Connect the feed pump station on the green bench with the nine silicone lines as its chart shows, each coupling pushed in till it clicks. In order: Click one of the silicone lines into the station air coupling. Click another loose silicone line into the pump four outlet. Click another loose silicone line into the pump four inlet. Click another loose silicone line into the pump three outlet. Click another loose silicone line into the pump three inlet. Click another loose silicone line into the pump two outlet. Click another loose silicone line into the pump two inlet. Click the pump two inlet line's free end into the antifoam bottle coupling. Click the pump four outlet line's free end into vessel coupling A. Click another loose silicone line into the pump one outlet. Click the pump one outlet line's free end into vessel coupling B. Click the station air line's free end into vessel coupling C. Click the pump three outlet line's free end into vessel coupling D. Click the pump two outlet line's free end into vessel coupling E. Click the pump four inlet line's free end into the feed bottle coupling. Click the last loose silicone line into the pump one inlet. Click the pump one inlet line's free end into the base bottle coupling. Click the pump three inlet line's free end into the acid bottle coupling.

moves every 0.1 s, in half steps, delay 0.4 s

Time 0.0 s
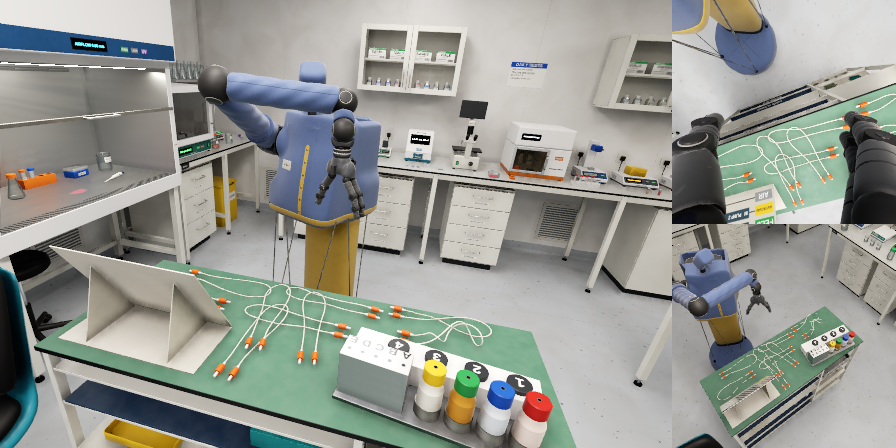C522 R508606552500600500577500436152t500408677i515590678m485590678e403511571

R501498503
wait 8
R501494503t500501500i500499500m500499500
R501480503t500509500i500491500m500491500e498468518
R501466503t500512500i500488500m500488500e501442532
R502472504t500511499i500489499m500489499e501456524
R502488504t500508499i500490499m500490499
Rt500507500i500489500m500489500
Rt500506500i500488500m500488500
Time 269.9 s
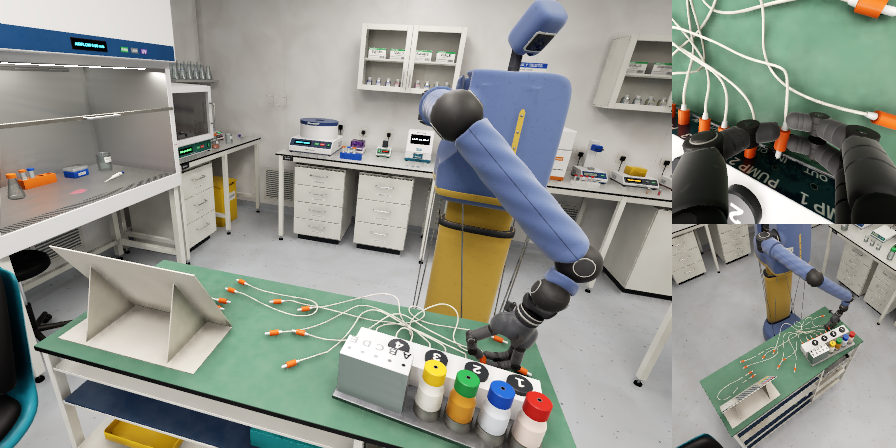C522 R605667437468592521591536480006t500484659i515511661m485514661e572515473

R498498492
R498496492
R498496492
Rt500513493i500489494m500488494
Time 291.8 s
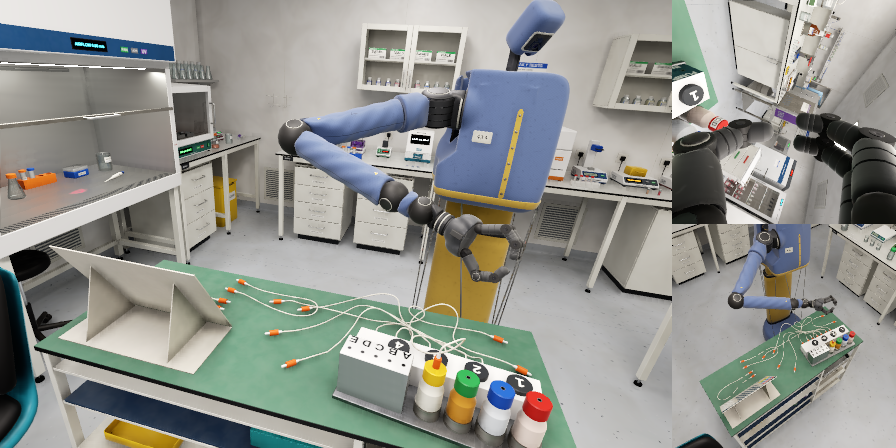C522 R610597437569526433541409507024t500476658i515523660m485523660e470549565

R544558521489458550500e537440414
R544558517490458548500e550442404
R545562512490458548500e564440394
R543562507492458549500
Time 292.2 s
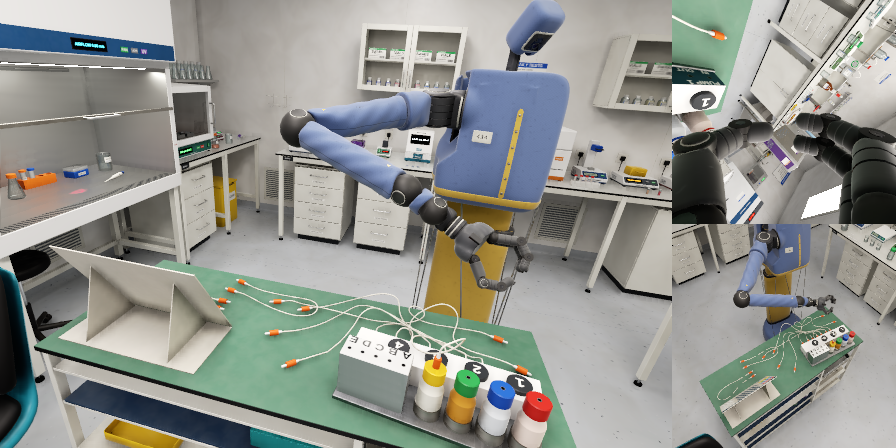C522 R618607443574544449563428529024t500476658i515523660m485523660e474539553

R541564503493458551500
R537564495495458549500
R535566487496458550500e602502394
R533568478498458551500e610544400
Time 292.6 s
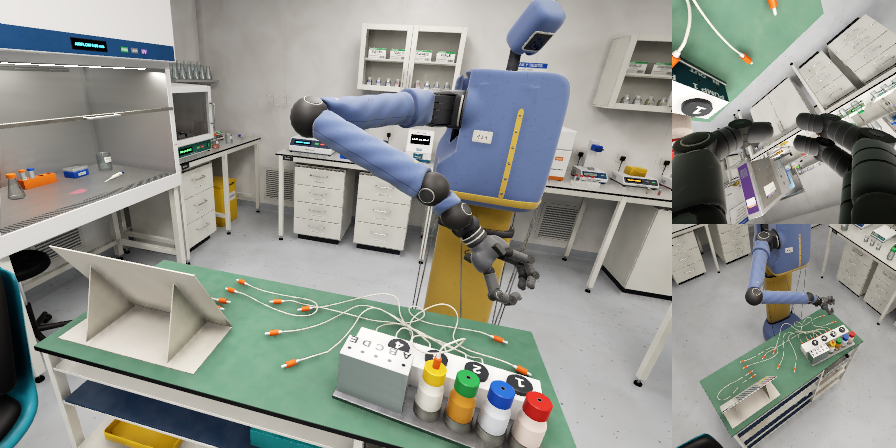C522 R628623447566568468570460559024t500476658i515523660m485523660e484527533

R530570472501460550500e619560405
R527566462502460552500e636550404
R527564462505464548500e648530408
R526556464505468544500
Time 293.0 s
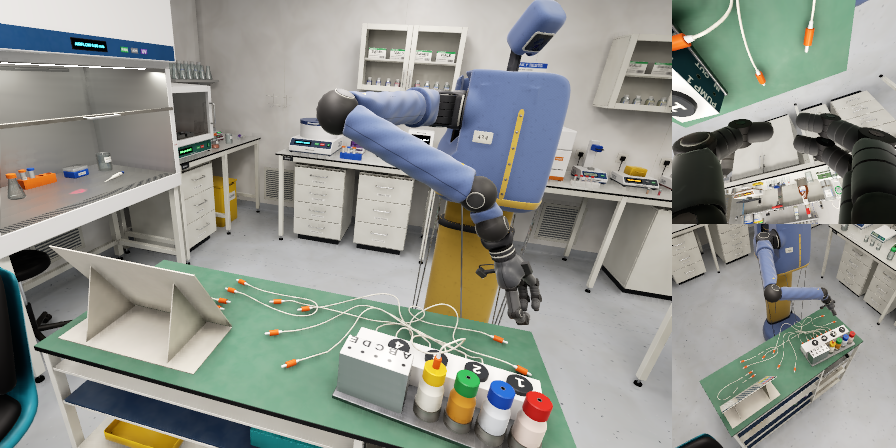C522 R634636446549585482559483579024t500476658i515523660m485523660e504520509

R518544471505474537500
R513534480503482528500
R508518488502490518500
hold
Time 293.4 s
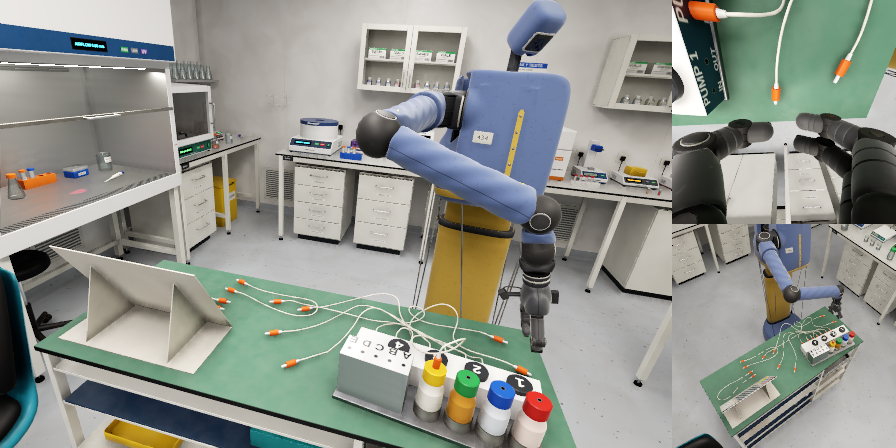C522 R638653438517598496533498595024t500476658i515523660m485523660e530531489

R502500501
hold
hold
hold
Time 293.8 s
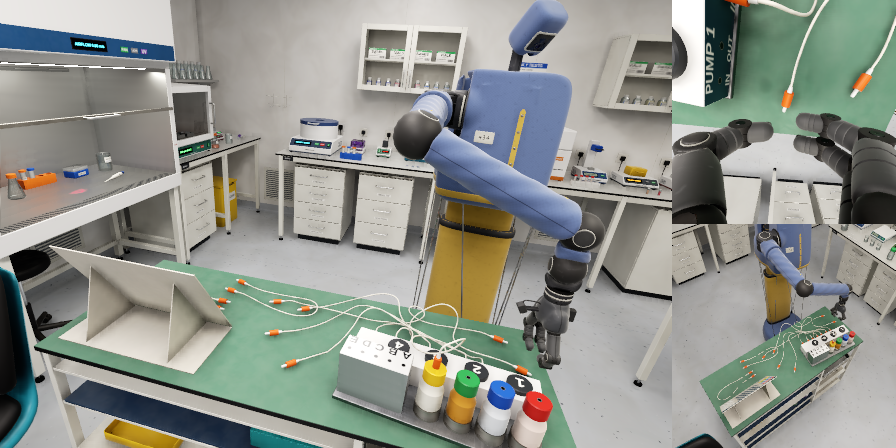C522 R640660433500600500521500598024t500476658i515523660m485523660e552528479

hold
R503500502
hold
hold
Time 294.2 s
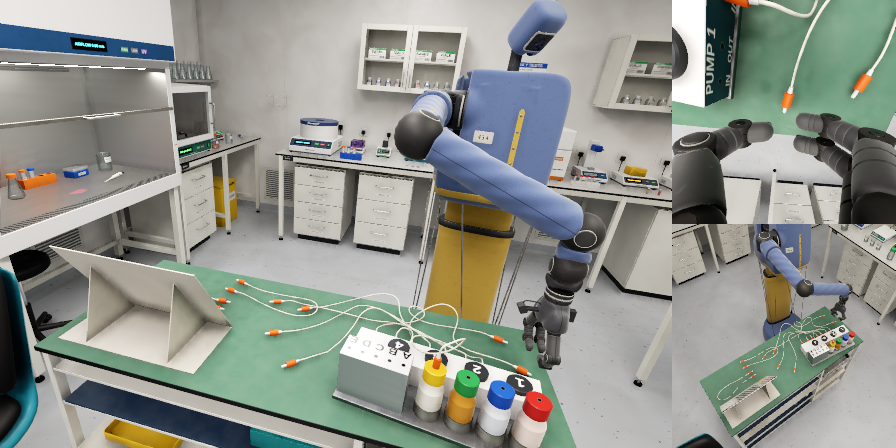C522 R640660433500600500521500598024t500476658i515523660m485523660e553528479

hold
R487522508500504500500
R472544513500508500500
R465554518500508500500
R469548515498508499500
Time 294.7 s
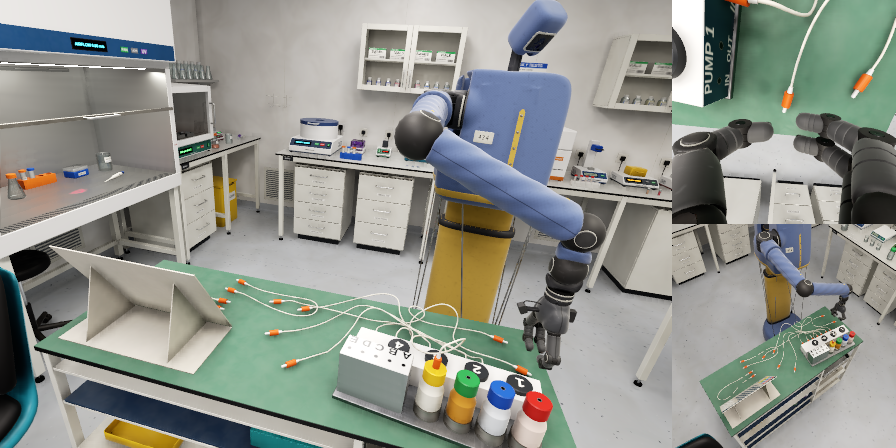C522 R640660434500600500521500598024t500476658i515523660m485523660e553528479

R482542512
R495532504
R504522500
R504514500
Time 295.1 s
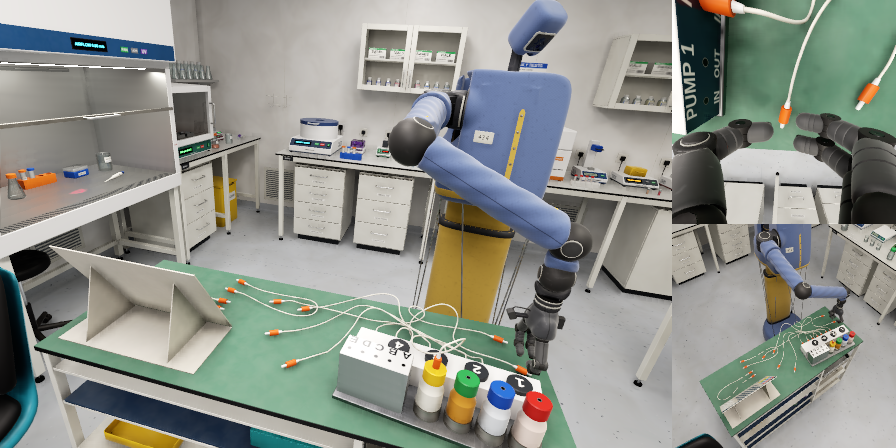C522 R636666435500600500524500597024t500476658i515523660m485523660e549534481

R502508501
R502504501
hold
hold
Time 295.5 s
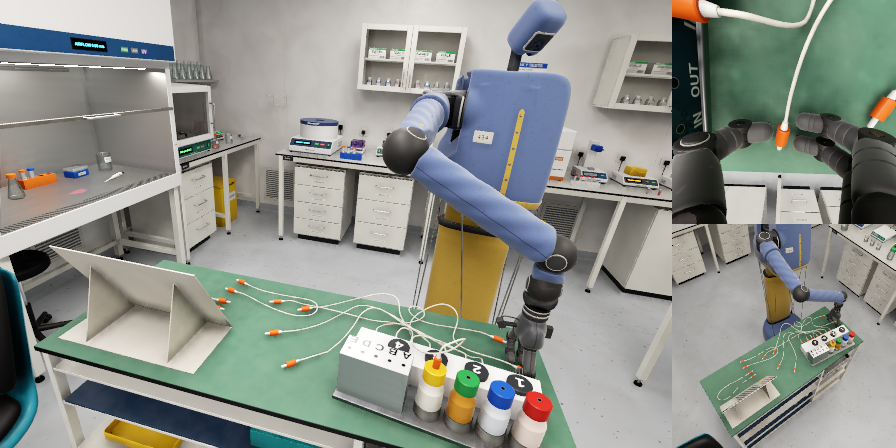C522 R632676437500600500527500596024t500476658i515523660m485523660e548539482

R502500501t500505500i500495500m500495500
hold
Rm500495500
Rt500503500i500496500m500495500
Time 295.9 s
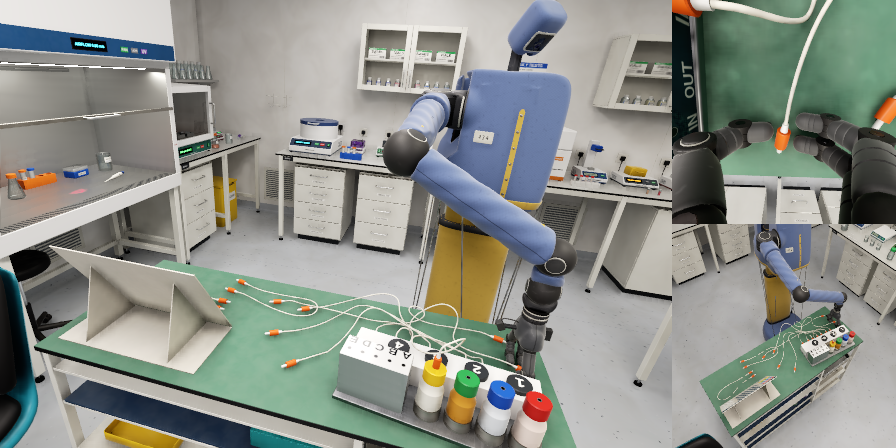C522 R632677437500600500527500596024t500476658i515523660m485523660e548540482

Ri500496500m500495500
Rt500503500i500496500m500495500
Rt500498500i500496500m500501500
Ri500496500m500501500
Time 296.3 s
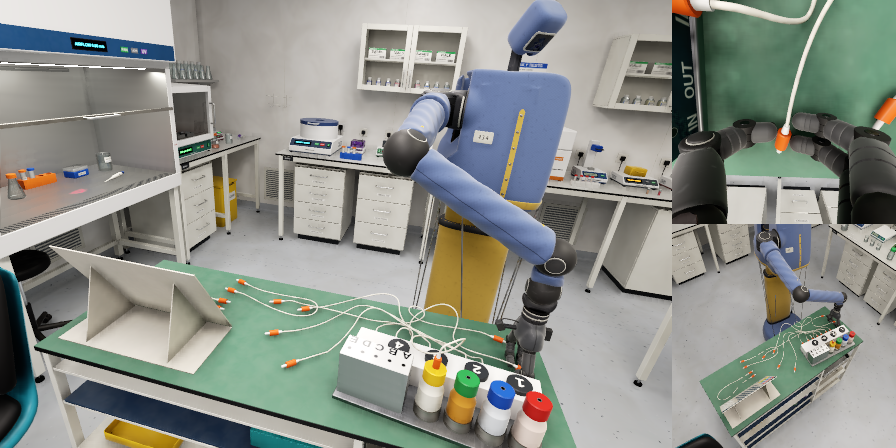C522 R632677437500600500527500596015t500481658i515518660m485518660e548540482

Ri500496500
Ri500496500
Ri500496501
Ri500496501
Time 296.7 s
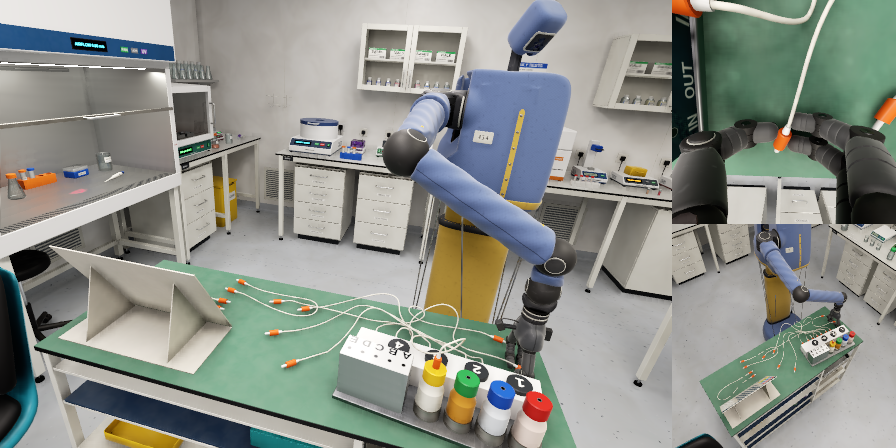C522 R632677437500600499527500596011t500481658i515514660m485515660e548540482

Rt500507498i500497498m500496498
Rt500513495i500493496m500491496
Rt500517491i500490493m500487493
Rt500512494i500492495m500488494
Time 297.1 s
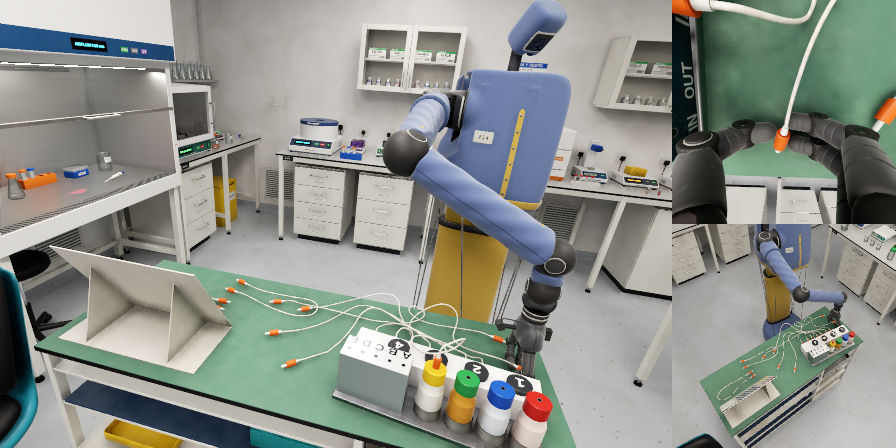C522 R632677437500600500527500596010t500480658i515509660m485515660e548540482

Rt500508497i500496499m500489496
hold
hold
Rt500509496i500497498m500487495
